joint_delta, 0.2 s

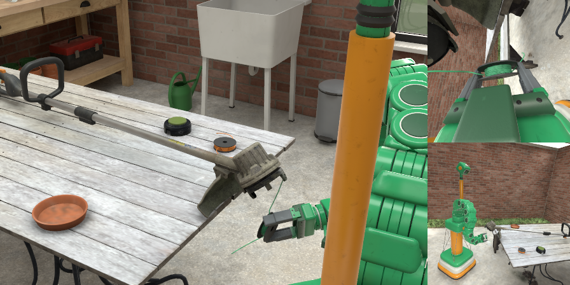R joints 41 23 -14 28 -99 -30 62, 499 53 739, 10 98 -17, 38 -20 -90, 78. Camera -594 475 1574, 87 -22 -44, -24 -97 0

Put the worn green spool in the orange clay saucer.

R502503500499501501497490
